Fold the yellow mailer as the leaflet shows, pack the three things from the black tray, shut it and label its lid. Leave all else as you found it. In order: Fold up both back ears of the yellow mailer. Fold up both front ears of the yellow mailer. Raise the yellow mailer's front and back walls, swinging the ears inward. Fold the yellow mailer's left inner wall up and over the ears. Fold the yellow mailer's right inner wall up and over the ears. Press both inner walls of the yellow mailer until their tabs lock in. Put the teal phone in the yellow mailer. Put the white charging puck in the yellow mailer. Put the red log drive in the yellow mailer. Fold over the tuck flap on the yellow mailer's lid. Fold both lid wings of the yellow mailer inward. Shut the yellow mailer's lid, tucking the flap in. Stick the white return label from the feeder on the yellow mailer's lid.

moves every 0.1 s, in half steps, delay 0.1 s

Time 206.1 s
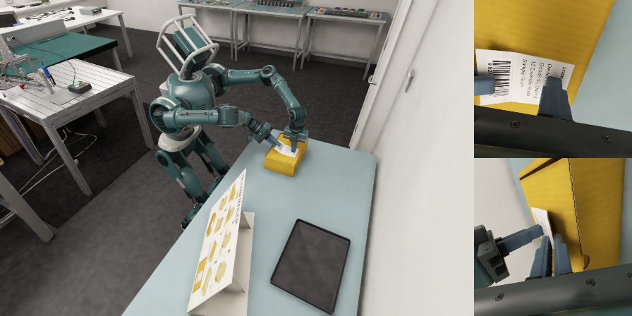C541 R554709511577550460456587523014e491641474 L571714504503600499589497454000e543641573

R497496500 L494484502
R477492503505500512500 L467482517
R453482503512500524500 L442490530
R443464477518500534500 L455506524
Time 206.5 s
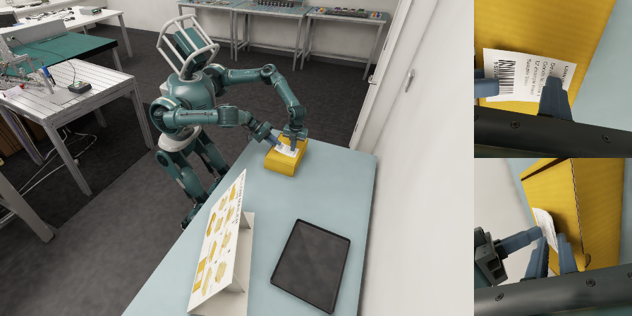C541 R551708511574555461451583526014e489638471 L566712507502600499589498454000e543637578

R444452445520498540540 L484514508500500500500
R452452420516492541540 L497520500
R456458409509482542540e408460407 L500516500
R460466404503476539540 L500496500
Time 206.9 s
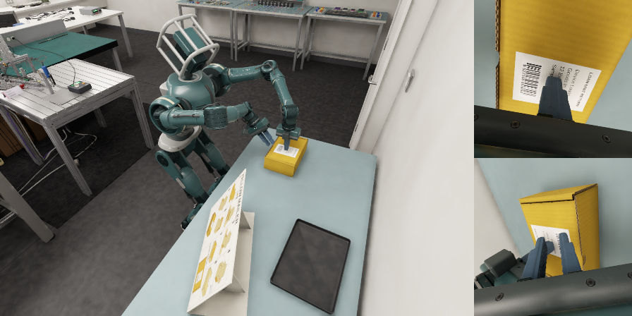C541 R540699499556578471429563532028e473629451 L562714509502600499589497454000e544637580

R462472397499472537540 L495484504e495482504
R463476396498470535540 L469482515
R464476403497472534532 L443492529
R476484439498482523500 L455508524
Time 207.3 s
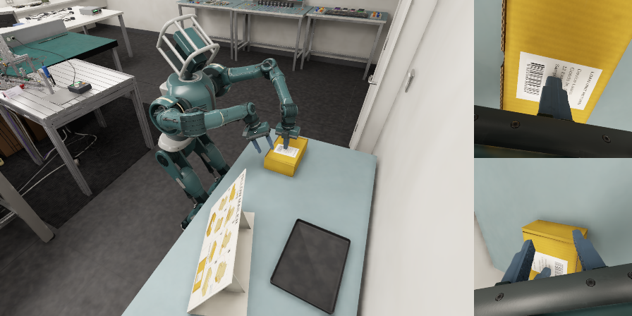C541 R532693478539590481410541515064e455628438 L558712511502600499589497454000e543633583

L483516511
R500500497 L498520501
L500518500
R500500500500500500500
